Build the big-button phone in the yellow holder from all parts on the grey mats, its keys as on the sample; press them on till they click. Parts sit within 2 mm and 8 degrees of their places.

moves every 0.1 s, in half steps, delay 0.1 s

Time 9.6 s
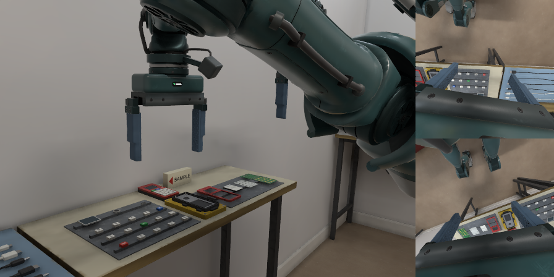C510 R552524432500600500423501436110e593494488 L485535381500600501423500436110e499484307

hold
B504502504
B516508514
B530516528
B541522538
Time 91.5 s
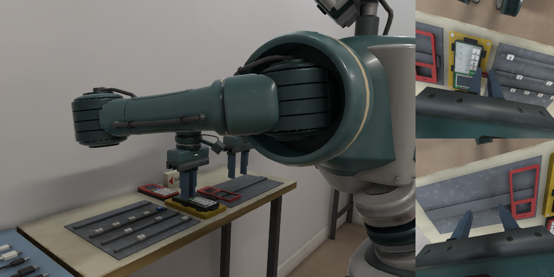C510 R526579498501600500436500423055e597517522 L491578455500600500436500423014e459522388

L532508556
L518514531e516502528
L507510512
hold
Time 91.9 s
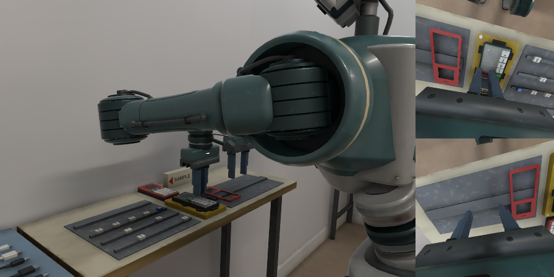C510 R526579498501600500436500423055e597517522 L496580463500600500436500423014e463523396

L498500501
hold
hold
L502506499
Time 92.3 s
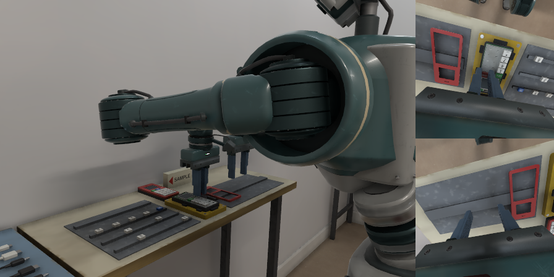C510 R526579498501600500436500423055e597517522 L496580463500600500436500423014e463523396

L501510497
L499512498
L498512501
L500514500
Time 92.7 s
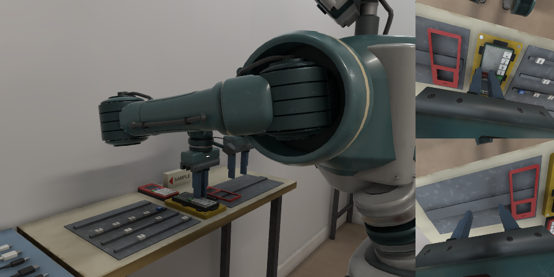C510 R526579498501600500436500423055e597517522 L496582463500600500436500423014e463524396

L500516500
L500518500
L500514500
L500508500
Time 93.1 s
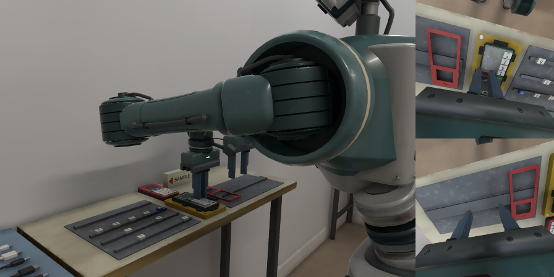C510 R526579498500600500436500423055e597517522 L496583463500600501436500423014e463524396

L500502500
L500500500
hold
hold
L500500500500500500515
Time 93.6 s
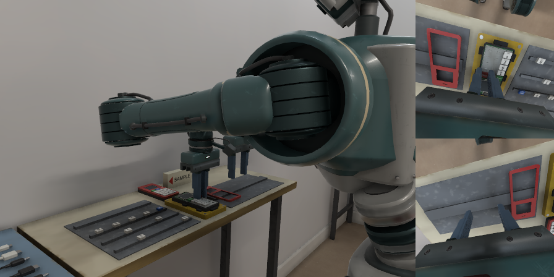C510 R526579498501600500436500423055e597517522 L496583463500600500436500423014e463524396

L500500500500500500507
hold
hold
L500494500
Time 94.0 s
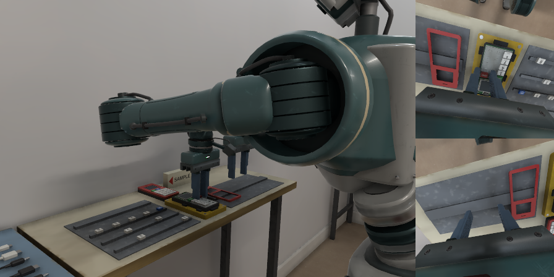C510 R526579498501600500436500423055e597517522 L496583463500600500436500423021e463524396

L500484500
L491480489
L475490468
L457500444
